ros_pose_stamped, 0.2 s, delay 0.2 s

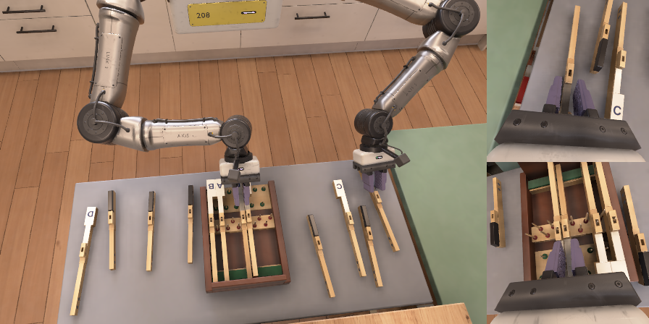R 554 -14 69, 73 -1 -69, -1 -100 -1, 13. L 540 356 30, 73 5 -68, 8 -100 0, 23. Camera 867 -72 871, -46 8 -88, 12 99 3
right_pose: {position: {x: 0.5536, y: -0.0140, z: 0.0690}, orientation: {x: -0.918, y: 0.007, z: -0.396, w: 0.000}}
right_gripper: {position: 0.0134}
left_pose: {position: {x: 0.5398, y: 0.3558, z: 0.0300}, orientation: {x: -0.915, y: -0.035, z: -0.401, w: 0.014}}
left_gripper: {position: 0.0226}

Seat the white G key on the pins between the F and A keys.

right_pose: {position: {x: 0.5535, y: -0.0138, z: 0.0680}, orientation: {x: -0.918, y: 0.006, z: -0.396, w: -0.002}}
right_gripper: {position: 0.0263}
left_pose: {position: {x: 0.5397, y: 0.3558, z: 0.0300}, orientation: {x: -0.915, y: -0.035, z: -0.401, w: 0.014}}
left_gripper: {position: 0.0000}
